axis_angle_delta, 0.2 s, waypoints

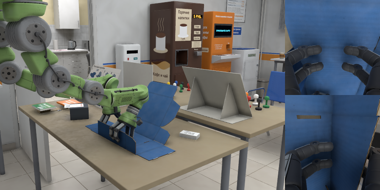R 465 -125 12, -54 -1 -84, -84 -5 54, 10, tips 19 -6 125, 18 20 131, -18 19 131, -18 -8 125. L 541 41 9, 0 -6 -100, 100 1 0, 38, tips 19 27 131, 18 -27 131, -18 -25 130, -18 27 131. Base. Camera -209 -1155 510, 61 76 -22, 78 -62 0

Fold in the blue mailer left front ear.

right position: -0.9 -0.1 -1.2; rotation: -0.12 0.99 0.00 2.8; gripper: 1.5; thumb: 0.0 -0.8 0.5; index: 0.0 -0.3 -0.1; middle: 0.0 -0.1 -0.1; ring: 0.0 -0.8 0.5
left position: 0.2 3.5 0.6; rotation: -0.28 0.95 -0.17 0.1; gripper: 3.8; thumb: 0.0 0.0 0.0; index: 0.0 0.0 0.0; middle: 0.0 -0.1 0.1; ring: 0.0 0.0 0.0
base: 0.0 0.0 0.0
